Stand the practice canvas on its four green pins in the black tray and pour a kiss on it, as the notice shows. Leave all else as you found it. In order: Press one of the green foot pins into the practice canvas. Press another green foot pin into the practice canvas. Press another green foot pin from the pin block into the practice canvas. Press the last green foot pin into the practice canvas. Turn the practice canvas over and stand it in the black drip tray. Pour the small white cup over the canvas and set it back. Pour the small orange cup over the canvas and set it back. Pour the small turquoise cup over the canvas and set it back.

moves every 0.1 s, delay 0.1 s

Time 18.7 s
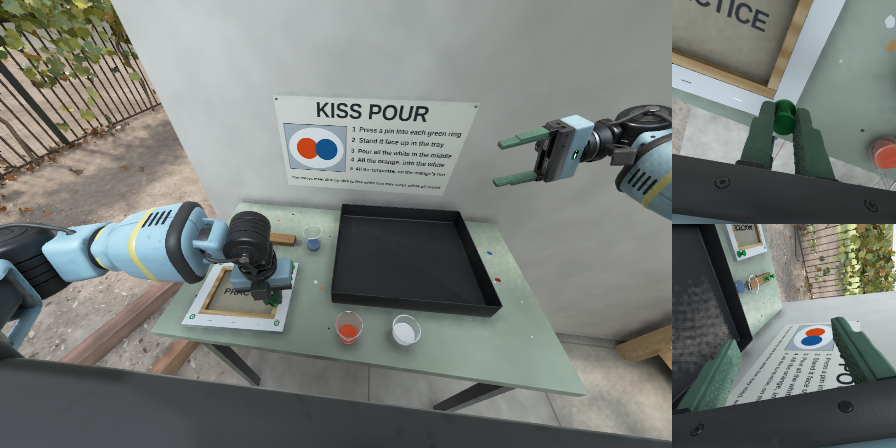C544 R585564355406534507466406503080e622553276 L464629310500600501600500509017e388568294 E506544

L501510491
L501504498499500500500
hold
hold
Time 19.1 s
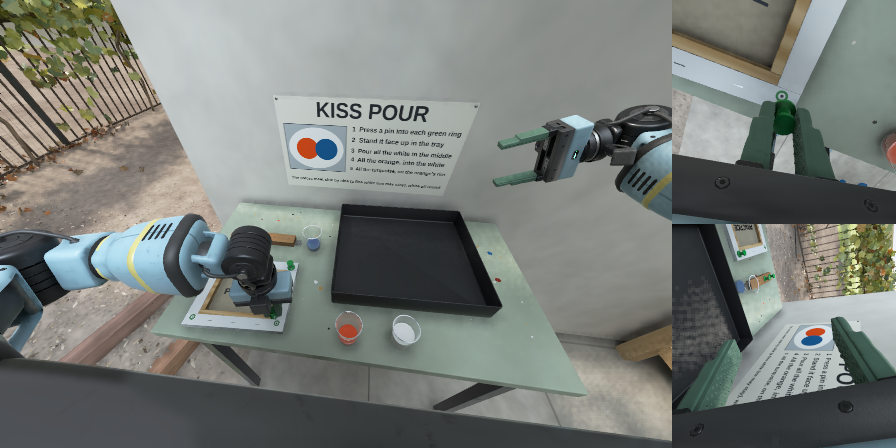C544 R585564355406534507466406503080e622553276 L464631307500600500600500509017e388570293 E506544

L499507499
L498513498
L498514498
L500513499
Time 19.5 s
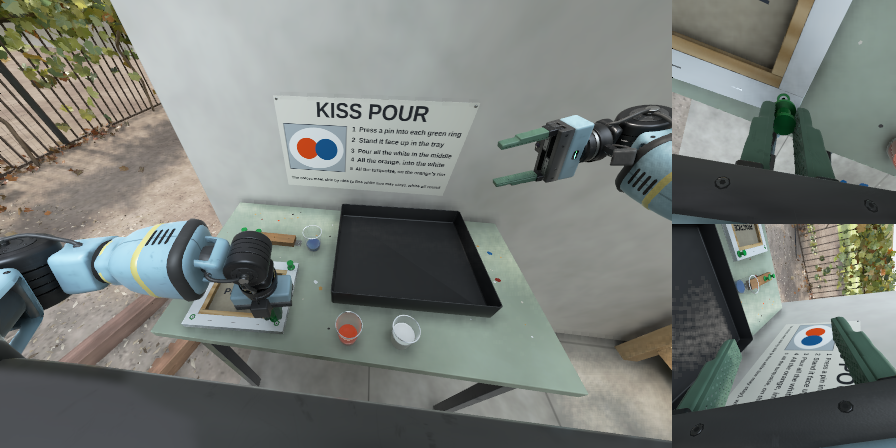C544 R585564355406534507466406503080e622553276 L464636306500600500600500509017e388572292 E506544

L501511500
L500508500
L499505500
hold
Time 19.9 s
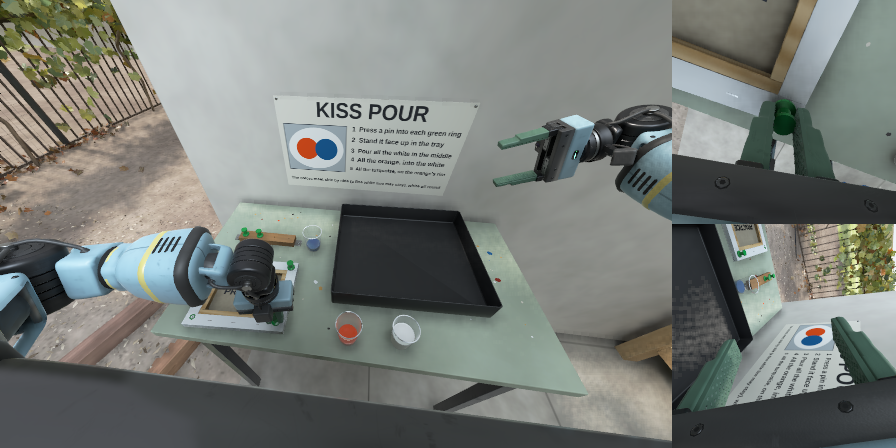C544 R585564355406534507466406503080e622553276 L464639306500600500600500508017e388574292 E506544

hold
L500507500
L499513500
L499516500
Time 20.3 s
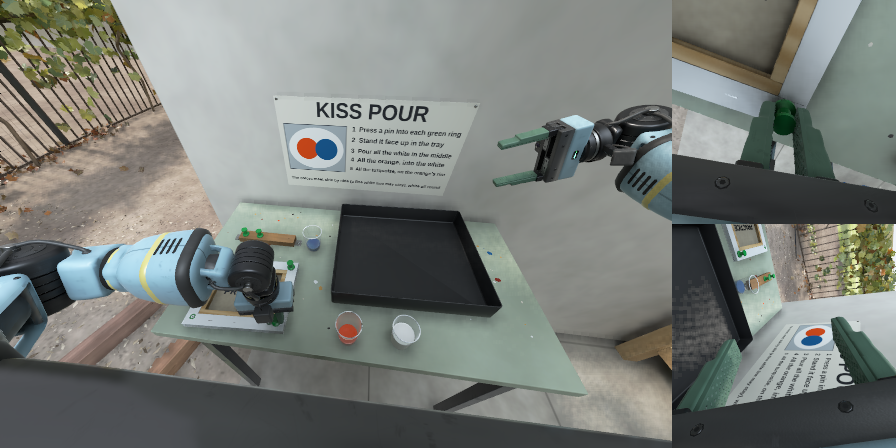C544 R585564355406534507466406503080e622553276 L464641307500600500600500508017e389574292 E506544

L499518500
L499517500
L499515500
L499508500
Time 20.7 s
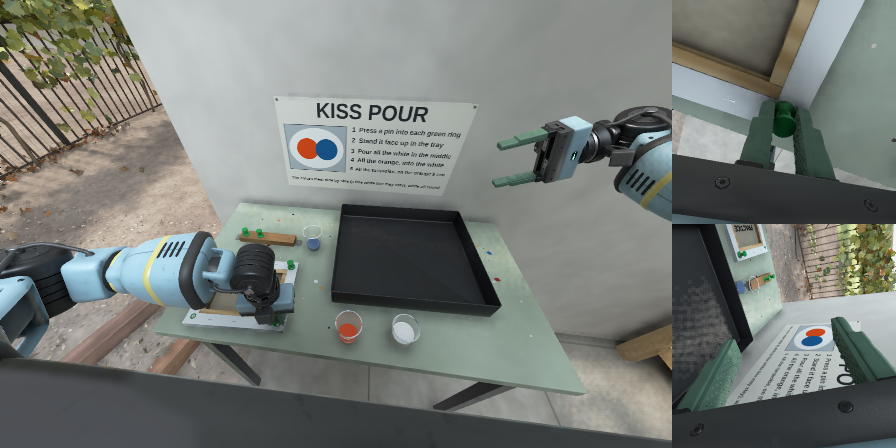C544 R585565355406534507466406503080e622553277 L464642307500600500600500508017e389575292 E506544

L499502500
L499501500
hold
hold
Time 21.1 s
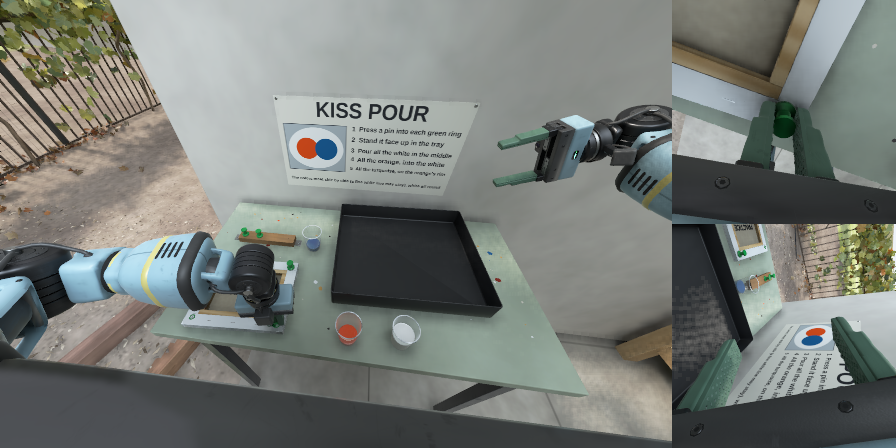C544 R585564355406534507466406503080e622553276 L464642306501600500600499508017e389575291 E506544

hold
L499501500500500501515
hold
hold
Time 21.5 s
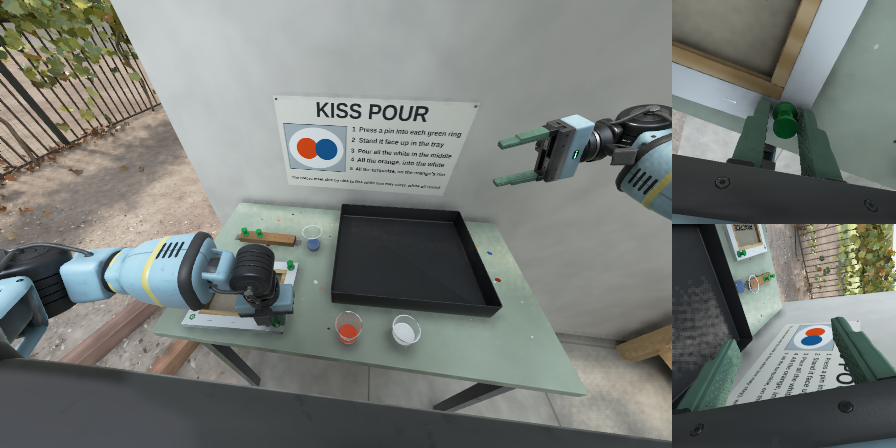C544 R585564355406534507466406503080e622553276 L464642306500600500600500509032e389575292 E506544

hold
L501498500
L501487500
L499476502500500500506
R500500500 L495471512
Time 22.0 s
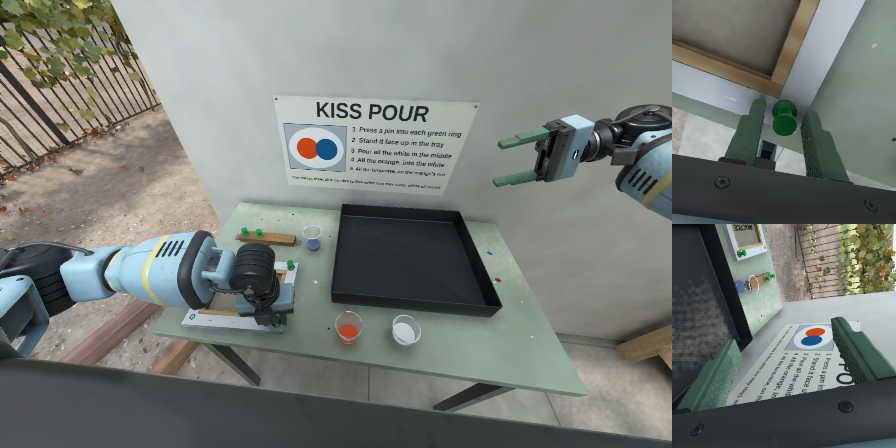C544 R585564355406534507466406503080e622553276 L464638306500600500600500508035e388573292 E506544

L491474524
L486484537e495484501
L483495545
L482500548
